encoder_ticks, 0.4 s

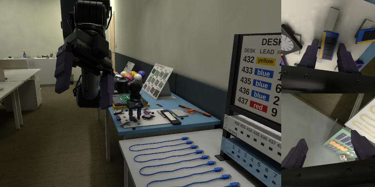R joints -6 6 94 134 4 -98 -44, -14 -706 389, -10 -67 -74, 75 43 -49, 94. L joints -1 14 -57 98 29 -94 124, 277 65 25, 0 15 -99, -99 -10 -2, 42. Torso joints 624. Base. Camera -19 -1100 490, 27 93 -25, 96 -27 1
1981,2117,3112,3573,2094,929,1552,94,2037,2207,1404,3166,2383,982,3455,42,624,0,0,2048

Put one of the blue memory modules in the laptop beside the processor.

1981,2117,3112,3573,2094,929,1552,94,2037,2206,1405,3166,2383,982,3454,26,624,0,0,2048
